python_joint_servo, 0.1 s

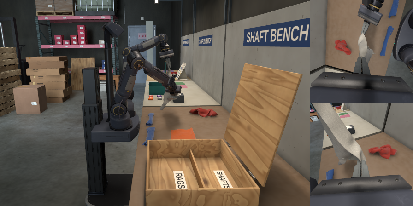R joints -4 22 19 110 50 26 -95, 461 53 1016, 29 81 -51, 94 -34 0, 2. L joints -40 7 -15 69 -14 97 -67, 416 169 1211, 22 -14 -97, -98 -8 -21, 2. Torso joints 437. Base. Camera 288 -1751 1374, 1 97 -23, 100 -1 -1
right.servo_j([-0.075, 0.383, 0.327, 1.928, 0.873, 0.454, -1.663])
right.gripper.move(0.002)
left.servo_j([-0.692, 0.120, -0.268, 1.206, -0.247, 1.698, -1.163])
left.gripper.move(0.002)
torso.move(0.437)
base.move(0.000, 0.000, 0.000)

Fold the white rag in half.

right.servo_j([-0.168, 0.330, 0.193, 1.863, 0.633, 0.628, -1.453])
right.gripper.move(0.001)
left.servo_j([-0.672, 0.111, -0.274, 1.232, -0.204, 1.688, -1.185])
